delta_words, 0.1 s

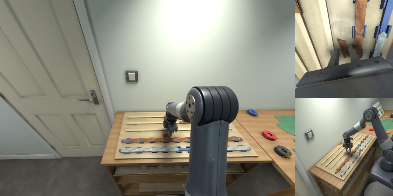R 147 633 456, 0 100 0, 25 0 -97, 31. Base. Camera 674, 0 59 81, 100 0 0

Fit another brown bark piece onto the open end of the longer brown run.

R down 11
